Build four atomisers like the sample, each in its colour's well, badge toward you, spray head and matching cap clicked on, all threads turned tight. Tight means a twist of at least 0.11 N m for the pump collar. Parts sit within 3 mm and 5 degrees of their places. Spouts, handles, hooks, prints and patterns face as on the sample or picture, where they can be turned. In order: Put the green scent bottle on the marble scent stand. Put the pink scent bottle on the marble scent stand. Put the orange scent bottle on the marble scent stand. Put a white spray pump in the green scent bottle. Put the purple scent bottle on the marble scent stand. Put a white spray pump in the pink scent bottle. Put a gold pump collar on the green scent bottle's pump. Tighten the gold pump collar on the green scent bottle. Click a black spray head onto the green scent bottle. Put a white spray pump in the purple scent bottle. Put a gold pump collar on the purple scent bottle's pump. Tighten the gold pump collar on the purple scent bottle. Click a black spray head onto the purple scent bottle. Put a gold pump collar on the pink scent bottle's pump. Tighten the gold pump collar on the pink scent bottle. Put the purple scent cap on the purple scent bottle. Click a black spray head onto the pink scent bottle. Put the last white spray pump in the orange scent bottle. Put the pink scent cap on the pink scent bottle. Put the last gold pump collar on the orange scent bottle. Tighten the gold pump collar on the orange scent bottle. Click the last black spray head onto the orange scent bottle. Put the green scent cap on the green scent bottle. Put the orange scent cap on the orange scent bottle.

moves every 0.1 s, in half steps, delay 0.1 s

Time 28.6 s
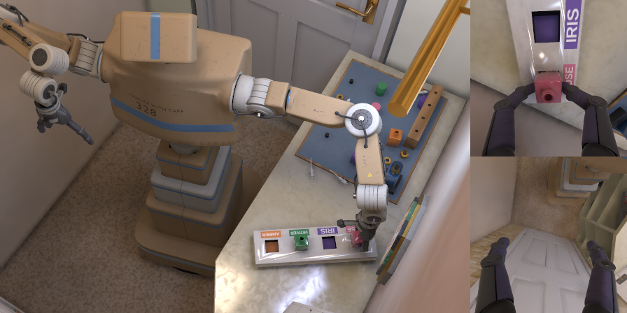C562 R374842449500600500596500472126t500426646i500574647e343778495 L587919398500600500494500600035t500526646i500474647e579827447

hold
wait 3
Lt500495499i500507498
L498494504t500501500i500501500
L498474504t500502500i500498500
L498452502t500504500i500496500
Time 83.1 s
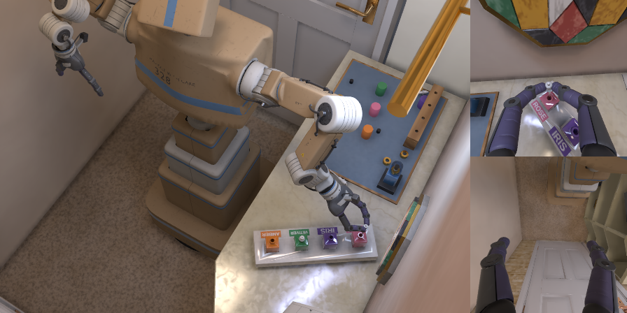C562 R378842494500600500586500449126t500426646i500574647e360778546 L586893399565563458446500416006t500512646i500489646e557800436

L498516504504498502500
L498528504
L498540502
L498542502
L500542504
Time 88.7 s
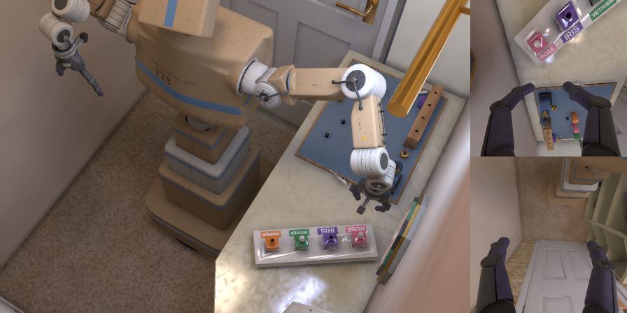C562 R378842494500600500586500449126t500426646i500574647e361779546 L590886414506599509416500554047t500532646i500468646e576801458

B499501519
B499501531
B499501542
B498501552
B497502560
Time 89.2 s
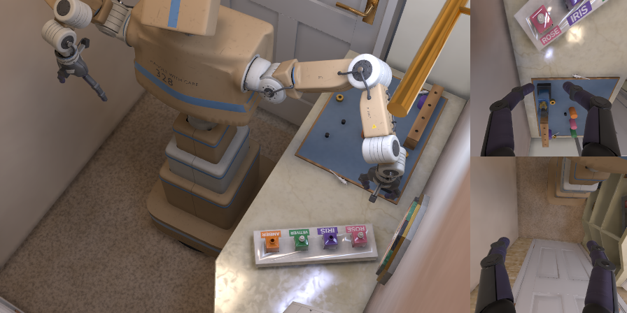C562 R382842487500600500590500456126t500426646i500574647e360778537 L600886425505599510411500546047t500532646i500468646e582801469

B497502568
B498502573
B498502577
B497502580
B497502580
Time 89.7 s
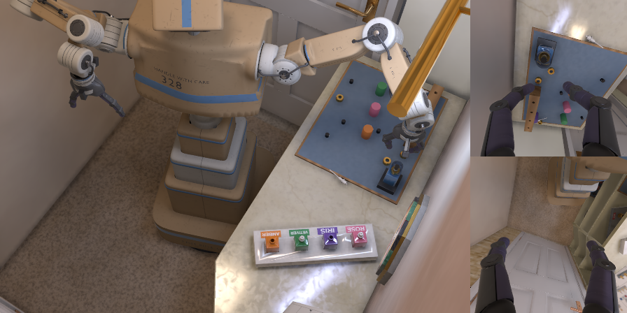C562 R395842468500600500598500481126t500426646i500574647e362778511 L622886464502599510403500523047t500532646i500468646e593801501

B497502579
B498502576
B498502568
B498502561
B498502555
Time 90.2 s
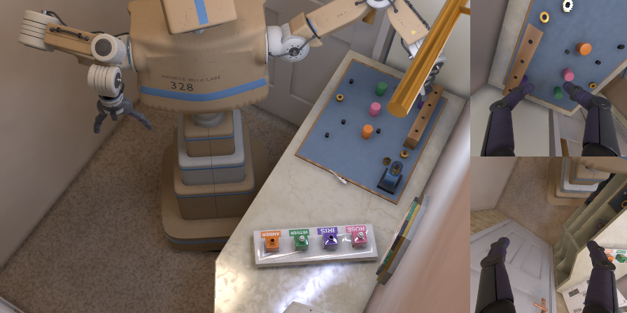C562 R416842453500600500600500509126t500426646i500574647e371778485 L634886511499599510400500495047t500532646i500468646e597801539

B498502543
B499501533
B499500523
B500500511
hold
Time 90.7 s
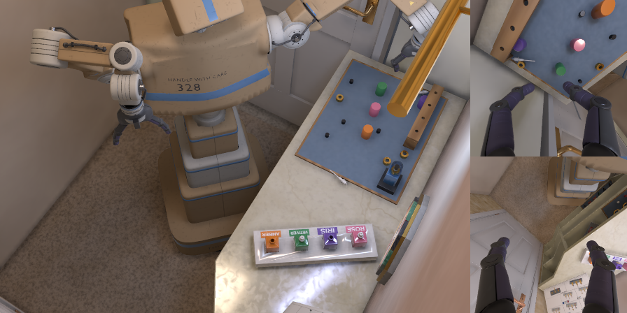C562 R428842447500600500597500524126t500426646i500574647e379778472 L635886538497599510402500480047t500532646i500468646e594801560

hold
hold
hold
L511518507500502500500
L527540510500504500500
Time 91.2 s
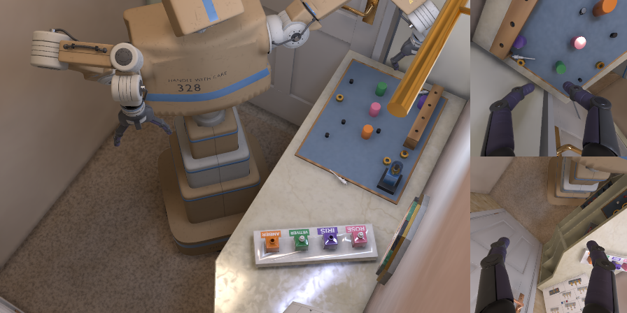C562 R428842446500600500597500524126t500426646i500574647e379779471 L635886539497599510402500479047t500532646i500468646e594801560

L545566515500508500500
L558584520500510498500
L566598523500512498500
L566598523500512498500
L551588518500512496500
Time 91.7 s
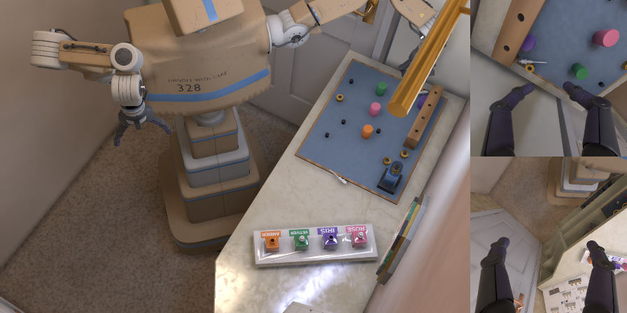C562 R428842446500600500597500524126t500426646i500574647e379779471 L648904542497599510401499486047t500532646i500468646e602814554

L535574511500508496500
L528560504
L524548502500502498500
L514526501
hold
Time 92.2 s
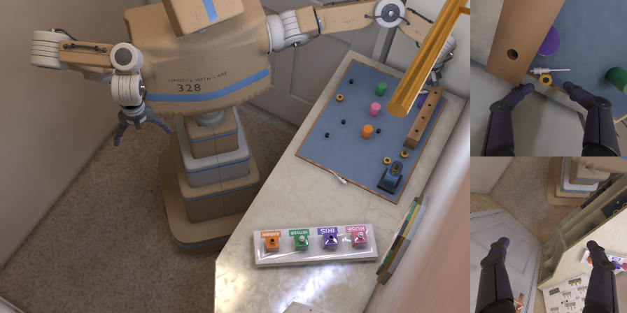C562 R428842446500600500597500524126t500426646i500574647e379779471 L659923545499599511400500492047t500532646i500468646e608831546

hold
hold
hold
hold
L498500502
hold
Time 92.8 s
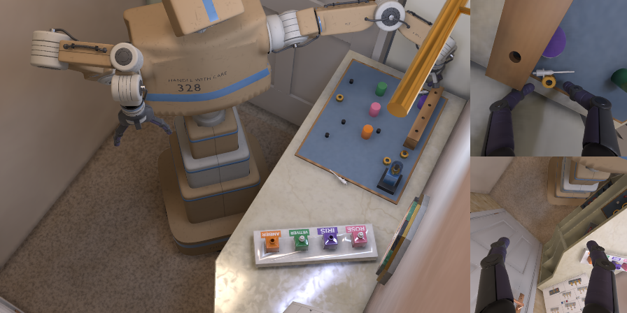C562 R428842446500600500597500524126t500426646i500574647e379779471 L659924545499599511400500493047t500532646i500468646e608832546

hold
L496504502t500495500i500505500
L496510502
L496516502t500495500
L498520502t500494500i500505500
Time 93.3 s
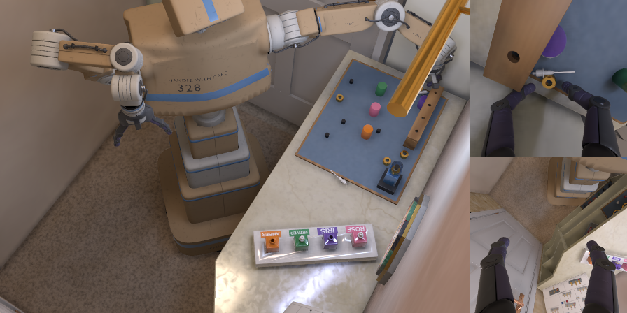C562 R428842446500600500597500524126t500426646i500574647e379779471 L659925545499599511400500492041t500529646i500471646e608832546

L498520502t500494500i500505500
L498514502t500494500
L496508502t500494500i500505500
Lt500494500i500505500
Lt500494500
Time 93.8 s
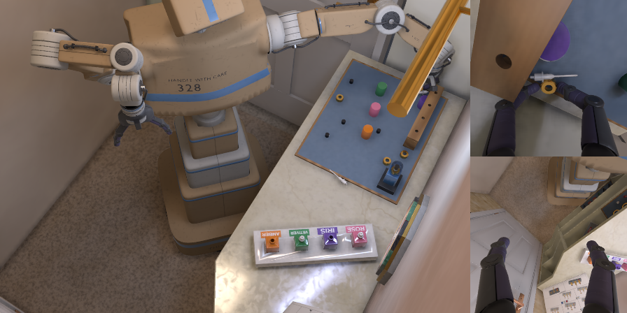C562 R428842446500600500597500524126t500426646i500574647e379779471 L659929545499599511400500493027t500521646i500477646e608834545

L498496500t500499500i500501500
L498478500t500496498i500506498
L498456498t500493497i500512496
L494436494t500491496i500514495
L487424489500504500500
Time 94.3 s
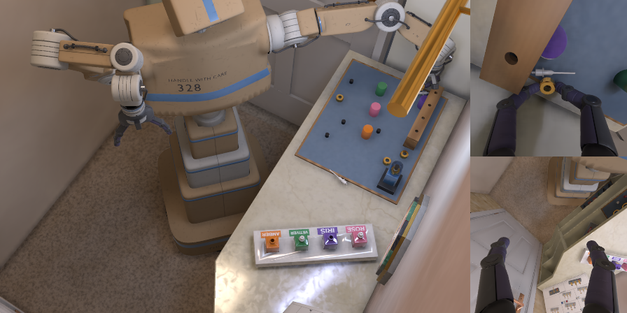C562 R428842446500600500597500524126t500426646i500574647e379779471 L659924545500599510400500493022t500518646i500479646e608832546

L474416474500512500500t500491497e485428509
L463416457500520500500
L447422436500528500500
L436438418500534502500
L429454407500538502500
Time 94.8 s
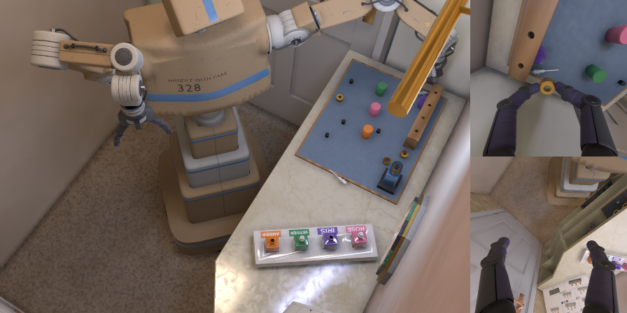C562 R428842446500600500597500524126t500426646i500574647e379779471 L653903535502599510400501506021t500517646i500480646e604815549

L426472399500542502500
L424486395500544502500
L424494395500546502500
L424500395500546502500e490476443
L422502395498546502500e485476433
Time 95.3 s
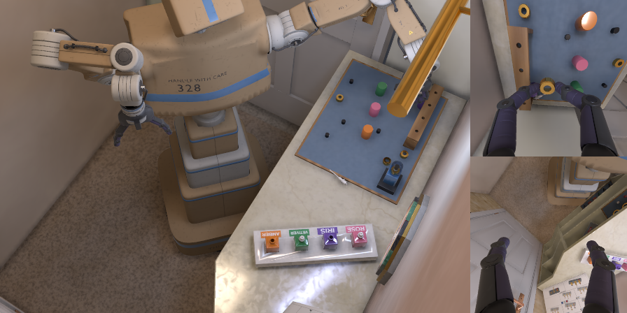C562 R428842446500600500597500524126t500426646i500574647e379779471 L634895509506599510410501543021t500517646i500480646e600806542

L422502393498546502500
L424504395498544502500
L422504393498542502500
L422504395498540502500e476500420
L424504397498536502500e484520421
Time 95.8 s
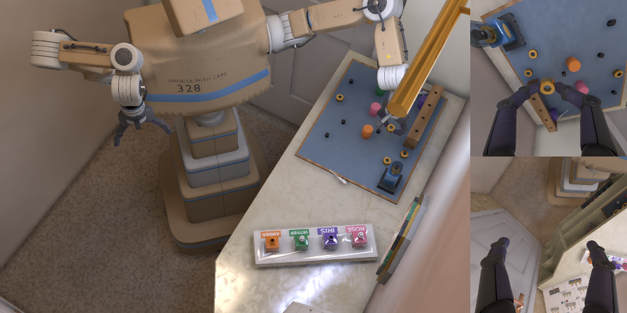C562 R428842446500600500597500524126t500426646i500574647e379779472 L615895481509599508434500575021t500517646i500480646e595800522

L431508407498530502500e483524427
L447520430498520502500e482522439
L465526456498512502500e489522459
L485518481
hold
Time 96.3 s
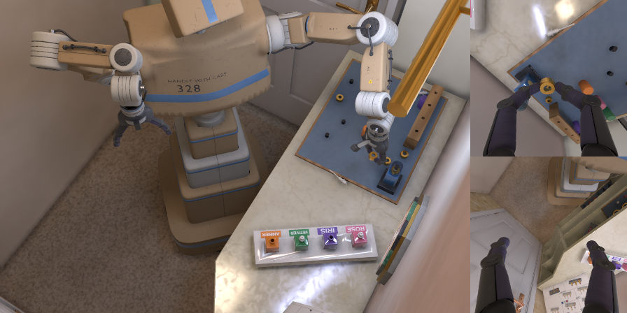C562 R428843446500600500597500524126t500426646i500574647e379779472 L600899459510599506454500589021t500517646i500480646e590805505

L498502502
L498502502
hold
hold
L500502502
L502502502
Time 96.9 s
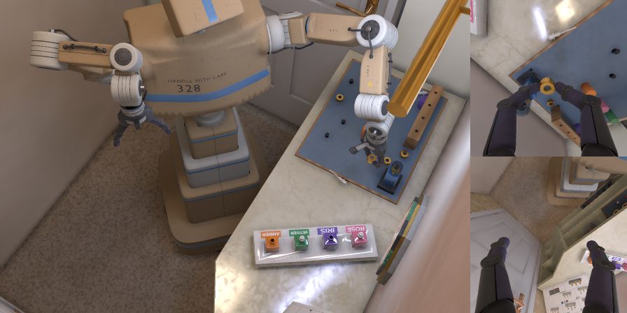C562 R428842446500600500597500524126t500426646i500574647e379779472 L600900458510599505454500589021t500517646i500480646e591806504

hold
hold
hold
B502497498
B508488490
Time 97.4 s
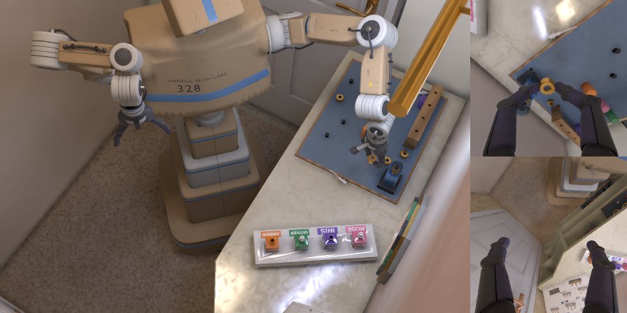C562 R428842446500600500597500524126t500426646i500574647e379779472 L600900458510599505454500589021t500517646i500480646e591806504

L496500500 B515476478
B522465467
B528456459
B531450455
B532448453
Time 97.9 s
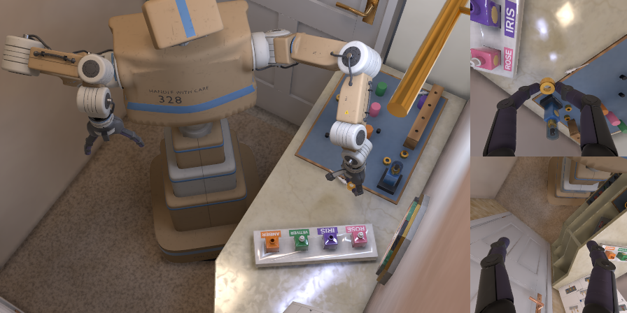C562 R405843437500600500599500513126t500426646i500574647e363779468 L578900430510599504464500593021t500517646i500480646e576806481

B530452456
B527458461
B521467469
B513479480
B505491492
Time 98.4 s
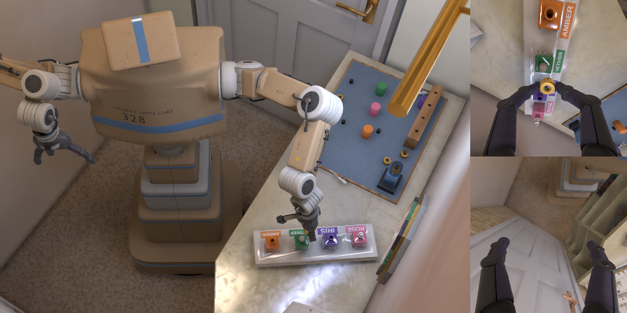C562 R374843428500600500600500499126t500426646i500574647e334779465 L544900397511599503478500597021t500517646i500480646e548806447

hold
hold
hold
hold
hold
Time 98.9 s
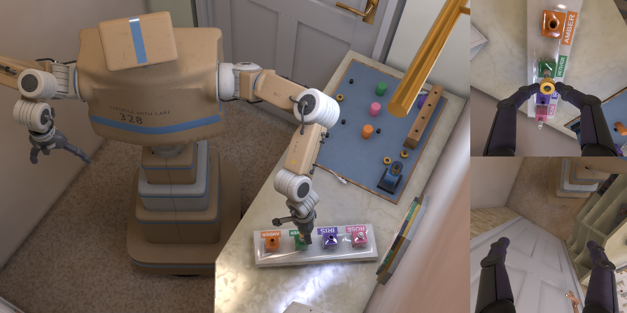C562 R373842428500600500600500499126t500426646i500574647e332779465 L543900396510599502478500598021t500517646i500480646e545806444

hold
hold
hold
hold
L498510500
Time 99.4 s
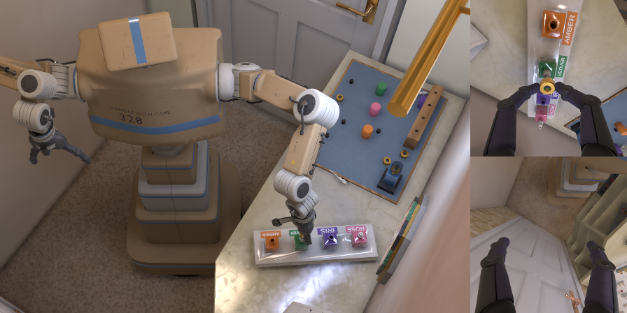C562 R373842428500600500600500499126t500426646i500574647e332779465 L543900396511599502478500598021t500517646i500480646e545806444

L496518500498500502500
L496522500
L498524502
L500526502
L498526502
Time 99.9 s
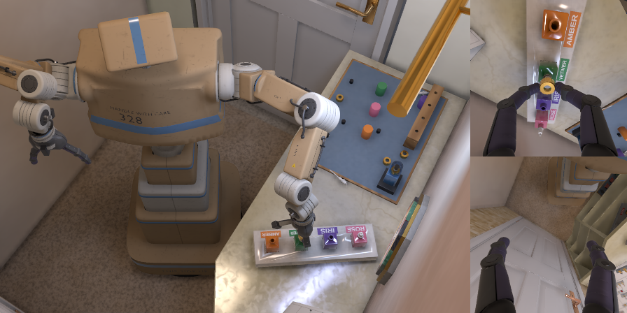C562 R373842428500600500600500499126t500426646i500574647e332779465 L542905396510600502478500598021t500517646i500480646e546809443

L498524502
L500520502
L500516502
L498512502
L498508502
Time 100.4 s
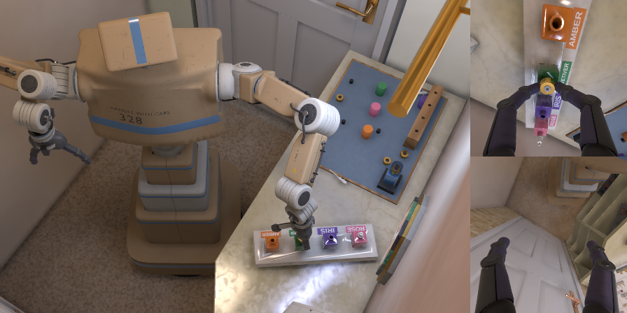C562 R373842428500600500600500499126t500426646i500574647e332779465 L542910396509600502478500598021t500517646i500480646e546812441

L500508502500506500500
L500504502500534500500
L500504504500566500500
L502504504500594500500
L502504502500610500500
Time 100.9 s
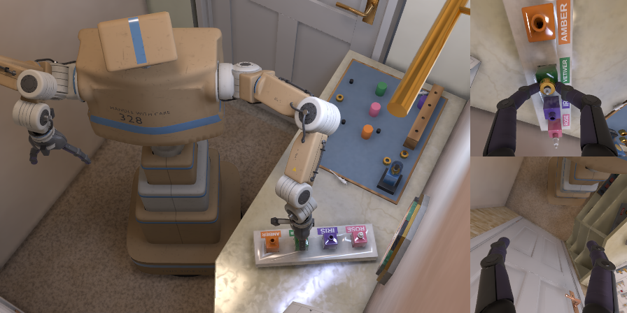C562 R373842428500600500600500499126t500426646i500574647e332779465 L542911396510600498511500599021t500517646i500480646e546811442

L502504502500618500500
L502504502500618500500
L502504502500618500500
L500502500500620500500e509498511
L500504500500622500500
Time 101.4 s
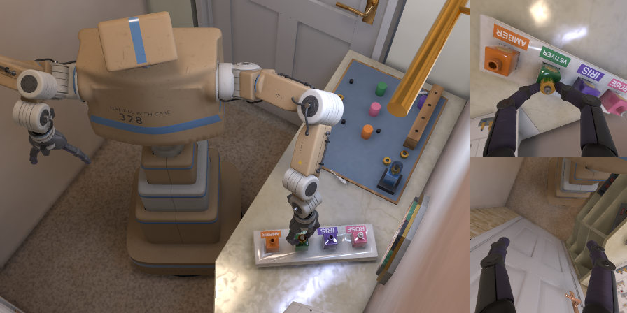C562 R373842428500600500600500499126t500426646i500574647e332779465 L543911396504600491592500538021t500517646i500480646e548808446

L500504500500622500500
L500502500500618500500e500500498
L498504500500620500500
L498504500500620500500e493506488
L498502500500620500500e491506487
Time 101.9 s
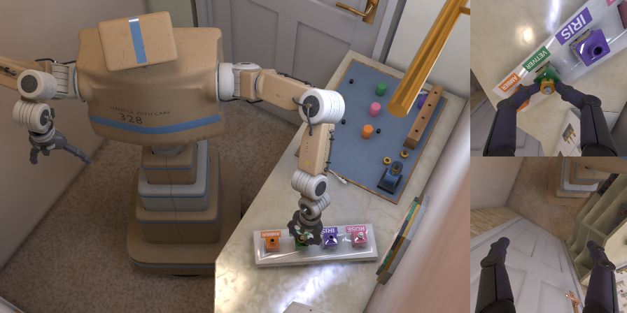C562 R373842428500600500600500499126t500426646i500574647e332778465 L542911395494600493575500434021t500517646i500480646e549807446

L498502502500618500500e489506485
L496504502500618500500e485506481
L496504502500620500500e482508479
L496504502500620500500e480506479
L496502502500618500500e480506479
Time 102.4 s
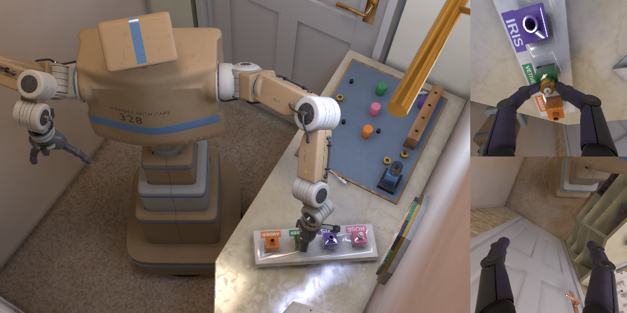C562 R373843428500600500600500499126t500426646i500574647e332779465 L542911395491600502478500403021t500517646i500480646e546809442

L496502504500620500500e481504481
L496504504500620500500e483506483
L496504504500620500500e485506485
L498502504500618500500e489504489
L498502506500618500500
